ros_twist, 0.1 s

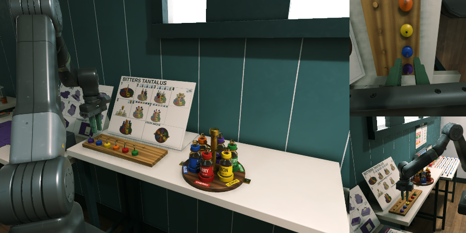R 508 331 91, 0 0 -100, -100 -7 0, 20. Base. Camera -147 -441 494, 81 47 -35, 49 -87 -2

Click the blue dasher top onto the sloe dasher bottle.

twist: {linear: {x: -0.005, y: 0.001, z: -0.015}, angular: {x: 0.00, y: 0.00, z: 0.00}}
gripper: {position: 0.020}
cmd_vel: {linear: {x: 0.000, y: 0.000}, angular: {z: 0.00}}
